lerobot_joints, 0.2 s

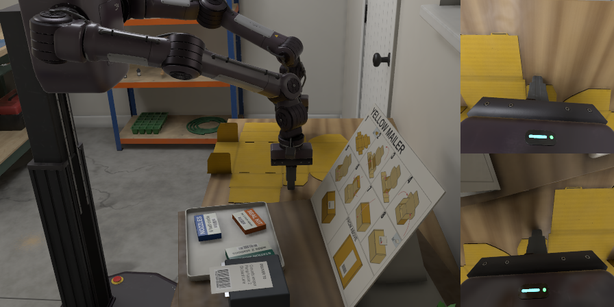R joints 81 -2 -127 34 -59 24 42, 617 -87 12, -1 2 -100, -100 -8 0, 0. L joints 81 25 -116 43 -62 16 21, 612 297 12, 0 -2 -100, 100 -6 0, 0. Torso joints 831. Base. Camera 640 -1331 728, -14 89 -44, 99 12 -5
{"right_j1.pos": 81.4, "right_j2.pos": -2.3, "right_j3.pos": -126.8, "right_j4.pos": 34.4, "right_j5.pos": -59.4, "right_j6.pos": 24.3, "right_j7.pos": 41.7, "right_grip.pos": 0, "left_j1.pos": 80.8, "left_j2.pos": 24.7, "left_j3.pos": -116.1, "left_j4.pos": 42.7, "left_j5.pos": -62.2, "left_j6.pos": 16.2, "left_j7.pos": 20.6, "left_grip.pos": 0, "t1.pos": 830.9, "forward.pos": 0.0, "left.pos": 0.0, "turn_left.pos": 0.0}

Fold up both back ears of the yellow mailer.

{"right_j1.pos": 81.6, "right_j2.pos": -0.7, "right_j3.pos": -124.4, "right_j4.pos": 38.5, "right_j5.pos": -58.3, "right_j6.pos": 19.6, "right_j7.pos": 43.5, "right_grip.pos": 0, "left_j1.pos": 80.7, "left_j2.pos": 27.3, "left_j3.pos": -114.2, "left_j4.pos": 48.5, "left_j5.pos": -60.3, "left_j6.pos": 11.7, "left_j7.pos": 23.5, "left_grip.pos": 0, "t1.pos": 830.7, "forward.pos": -0.1, "left.pos": -0.1, "turn_left.pos": 0.0}
